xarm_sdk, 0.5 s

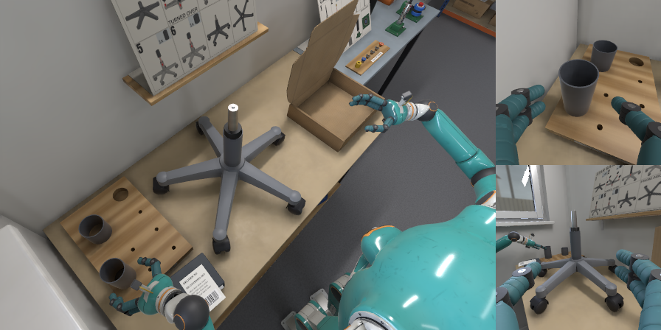R 470 -259 273, 40 91 9, 92 -40 0, 95, tips 0 -57 146, 12 55 147, -12 55 147. L 454 546 139, 73 42 -53, 50 -87 0, 84, tips 0 51 145, 12 -50 147, -12 -50 147. Base. Camera 205 408 943, 39 -33 -86, -57 -82 6
right.set_servo_cartesian([470.1, -259.3, 273.3, -2.0, -85.1, -111.5])
right.set_gripper_position(638)
right.move_thumb(0.0, -56.6, 145.5)
right.move_index(11.5, 55.1, 146.9)
right.move_middle(-11.5, 55.2, 147.0)
left.set_servo_cartesian([454.5, 546.4, 139.2, -179.9, -57.7, 29.8])
left.set_gripper_position(566)
left.move_thumb(0.0, 50.9, 145.4)
left.move_index(11.5, -50.1, 146.7)
left.move_middle(-11.5, -50.3, 146.6)
base.move(0.0, 0.0, 0.0)

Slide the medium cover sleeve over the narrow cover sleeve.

right.set_servo_cartesian([470.2, -259.2, 273.3, -1.9, -85.1, -111.6])
right.set_gripper_position(641)
right.move_thumb(0.0, -56.7, 145.7)
right.move_index(11.5, 55.5, 146.8)
right.move_middle(-11.5, 55.5, 147.1)
left.set_servo_cartesian([493.0, 568.6, 114.2, -179.7, -58.0, 28.8])
left.set_gripper_position(477)
left.move_thumb(0.0, 45.8, 145.4)
left.move_index(11.5, -41.0, 146.7)
left.move_middle(-11.5, -41.1, 146.6)
base.move(0.0, -0.2, 0.0)
